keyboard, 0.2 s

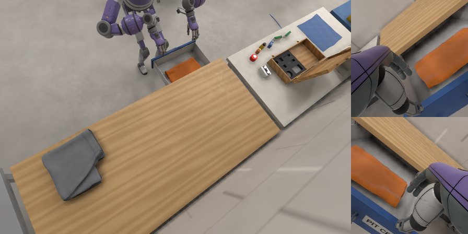R 12 1014 864, 11 98 -14, 62 -18 -76, 58, tips 15 10 124, 21 83 125, 4 83 125, -12 84 122. L 245 1011 1019, 9 98 -15, -47 17 86, 58, tips 15 -10 124, 21 -83 126, 4 -83 125, -12 -84 121. Base. Camera 1868, 11 94 31, 99 -12 0

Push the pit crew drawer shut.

L> x1 B -6 0 0.0
